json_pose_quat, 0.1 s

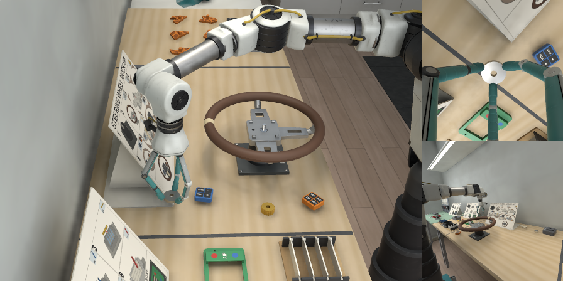R 676 15 95, 1 0 -100, -99 -17 -1, 34, tips 0 -22 199, 21 13 199, -20 12 199. Base. Camera 674 1003 957, -8 -81 -58, -100 8 2
{"arm": {"position": [0.676, 0.015, 0.095], "rotation": [0.002, -0.765, 0.644, -0.004], "gripper": 0.034, "thumb": [0.000, -0.022, 0.199], "index": [0.021, 0.013, 0.199], "middle": [-0.020, 0.012, 0.199]}, "base": [0.000, 0.000, 0.000]}

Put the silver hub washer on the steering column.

{"arm": {"position": [0.628, -0.030, 0.140], "rotation": [-0.001, -0.765, 0.644, 0.000], "gripper": 0.020, "thumb": [0.000, -0.012, 0.196], "index": [0.004, 0.003, 0.194], "middle": [-0.004, 0.005, 0.194]}}
